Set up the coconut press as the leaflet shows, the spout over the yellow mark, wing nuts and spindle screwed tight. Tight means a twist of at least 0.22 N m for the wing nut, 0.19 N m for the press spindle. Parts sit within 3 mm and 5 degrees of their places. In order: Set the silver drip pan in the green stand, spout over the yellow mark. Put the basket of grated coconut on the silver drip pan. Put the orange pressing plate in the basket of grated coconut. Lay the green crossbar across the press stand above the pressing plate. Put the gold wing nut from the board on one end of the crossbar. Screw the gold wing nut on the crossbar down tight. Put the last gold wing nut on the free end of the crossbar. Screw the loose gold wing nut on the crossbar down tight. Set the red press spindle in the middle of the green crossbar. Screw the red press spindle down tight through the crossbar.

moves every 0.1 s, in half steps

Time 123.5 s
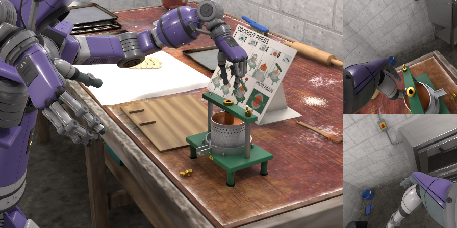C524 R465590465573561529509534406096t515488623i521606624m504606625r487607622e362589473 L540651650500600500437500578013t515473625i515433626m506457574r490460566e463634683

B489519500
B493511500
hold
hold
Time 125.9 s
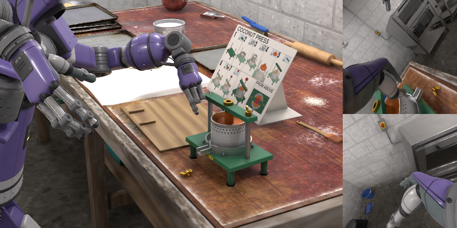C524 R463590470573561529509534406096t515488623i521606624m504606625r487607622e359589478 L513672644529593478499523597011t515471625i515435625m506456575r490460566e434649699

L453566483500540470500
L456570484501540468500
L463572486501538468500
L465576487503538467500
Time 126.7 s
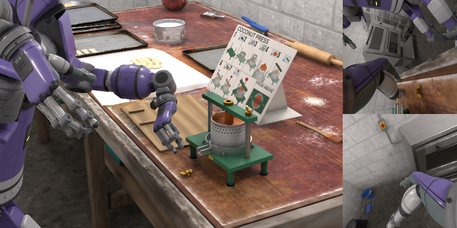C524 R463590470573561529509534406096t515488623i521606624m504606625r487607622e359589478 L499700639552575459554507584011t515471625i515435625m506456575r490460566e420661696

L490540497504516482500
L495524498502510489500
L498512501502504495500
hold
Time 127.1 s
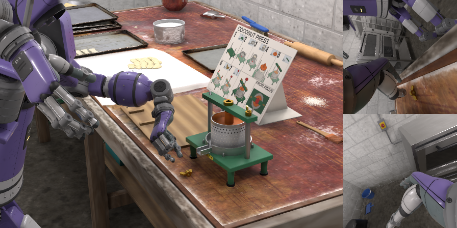C524 R463590470573561529509534406096t515488623i521606624m504606625r487607622e359589478 L498706638556571456562500579011t515471625i515435625m506456575r490460566e418663694

L500500500
hold
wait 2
L505506496t500497499i500502499
L509514490501496497500t500492498i501507498m500500498r500500499
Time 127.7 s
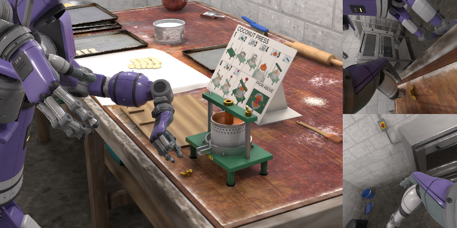C524 R463590470573561529509534406096t515488623i521606624m504606625r487607622e359589478 L498706638556571457561500579010t515471624i515436625m507456575r490460566e419663694

L517526481501492497500t500497500i500501500m500500499r500500499
L522534479502490495500t501493499i501506499m500500498r500500498
L519536482502490495500t501487496i502512496m500500497r500500497
L512534487t500504501i500498501m500500501r500500501
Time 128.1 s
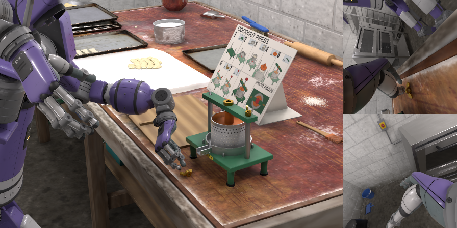C524 R463590470573561529509534406096t515488623i521606624m504606625r487607622e359589478 L502712634560570461557497582000t516461622i517445623m507456572r490460564e420667690

L506530493t499508502
L501524497
L500518500t500504501i499497501
L500512500
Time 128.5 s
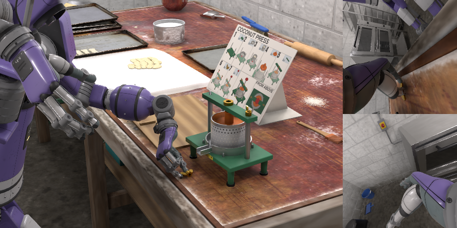C524 R463590470573561529509534406096t515488623i521606624m504606625r487607622e359589478 L503718633561569462556497583007t515469624i515438625m507456574r490460566e420670688

hold
L500506500i500499500
Lt500495500i500503500
Lt500493500i501505500
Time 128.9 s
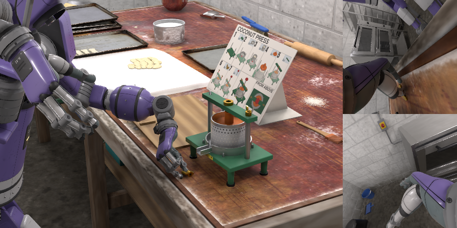C524 R463590470573561529509534406096t515488623i521606624m504606625r487607622e359589478 L503718633561569461556497583007t515469625i515438625m507456574r490460566e420670688

hold
Lt500494500i501506500
Lt500494500i501507500
Lt500495498i501506498
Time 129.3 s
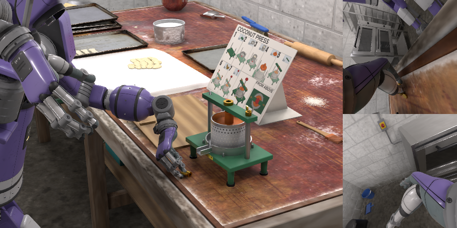C524 R462590470573561529509534406096t515488623i521606624m504606625r487607622e359589478 L503717633561569461556497583000t515462625i515441627m507456574r490460566e420670688

Lt501484494i503518493m500500498r500500498
Lt502477491i505527489m500500497r500500497
Lt502478491i505526489m500500497r500500497
Lm500500497r500500497
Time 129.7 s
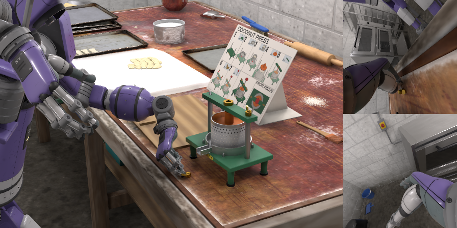C524 R462590470573561529509534406096t515488623i521606624m504606625r487607622e359589478 L503718633561569461556497583000t514453623i517448625m507456571r490460563e420670688

Lt504481491m500500497r500500497
Lm500500497r500500497
Lm500500497r500500497
Lm500500497r500499497
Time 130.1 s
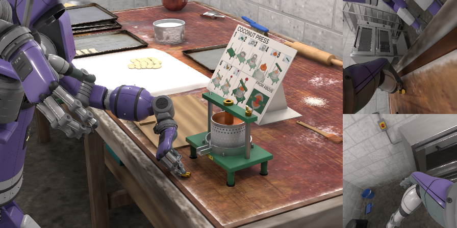C524 R462590470573561529509534406096t515488623i521606624m504606625r487607622e359589478 L503717633561569462556497583000t510453622i517448625m507456568r490460559e420670688

Lm500500497
L500506500t507485493i504519491m500500497r500499498
L498498501t506494497i503511496m500500497r500499497
L497486503t505502500i502502499m500500497
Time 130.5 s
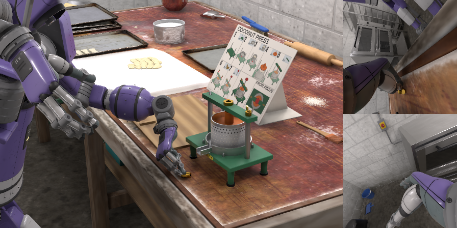C524 R463590470573561529509534406096t515488623i521606624m504606625r487607622e359589478 L503717633561569462556497583000t510454622i517448625m507456564r490458556e420670688

L493472505501496502500m500499499r500499500
L489460504497492503500t502501500i500502500m500499502r500500502
L489464500492482507500t502502500i500501500m500500504r500500504
L490472495485470512500t502506500i500497500m500502507r500501505
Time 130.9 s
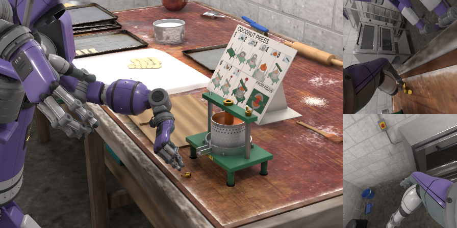C524 R463590470573561529509534406096t515488623i521606624m504606625r487607622e359589478 L501711634562570464550500586000t513457623i518446626m507455565r490458557e417667691

L491478488480460516500t502511501i499491500m500501509r500501505
L491480486478456516500t501505501i499494501r500501506
L491482486478456516500t500507501i498492500m499499504r500501505
L491482488480458516500t500502500i498497499e461496504
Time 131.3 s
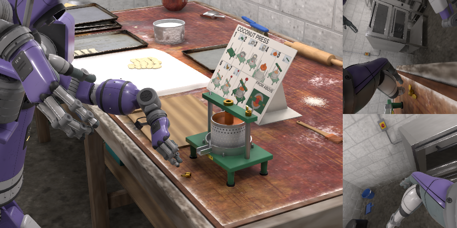C524 R463590470573561529509534406096t515488623i521606624m504606625r487607622e359589478 L499707632563573473522517596002t514466624i517441627m506456573r490459564e408667692

L494484489483464513500t500506500i498493499m500500501e470494505
L497488492486474509500
L496496495491486505500
L499498498t501501500
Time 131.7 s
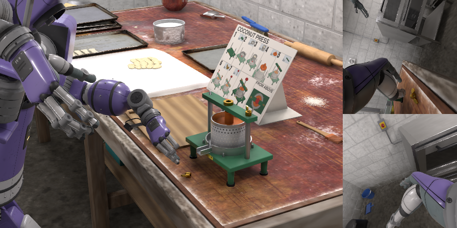C524 R463590470573561529509534406096t515488623i521606624m504606625r487607622e359589478 L498704631562575478501527596011t514471624i515434626m506456575r490460566e404667692

hold
hold
Lt500500501
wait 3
L506508498500498500500t500498500i499502500
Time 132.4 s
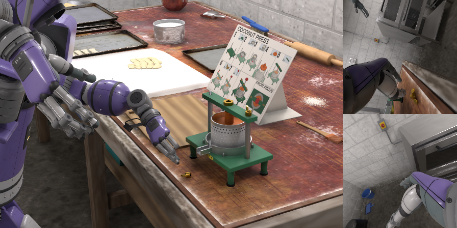C524 R463590470573561529509534406096t515488623i521606624m504606625r487607622e359589478 L498704631562575478501527596011t515472625i515434626m506456575r490460566e404667692

L511516496t501495499i500505499m500500499
L519528493499496503500t500498500i500502500m499500500
L525536493
L523538494498496501500
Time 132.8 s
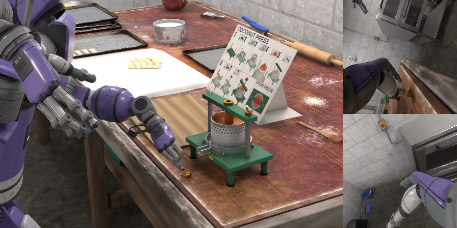C524 R463590470573561529509534406096t515488623i521606624m504606625r487607622e359589478 L502710629562576479499528596008t515469625i515437626m506456574r490460566e406670689

L515534494
L506528498m501500500
L502524499
L500518500
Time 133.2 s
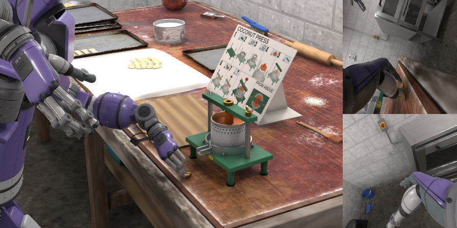C524 R463590470573561529509534406096t515488623i521606624m504606625r487607622e359589478 L504716629562576479498529596008t515469625i515436626m507456574r490460566e407673685

L500512500
hold
Lt502501500
Lt502498500i500503500
Lt502496500i500505500
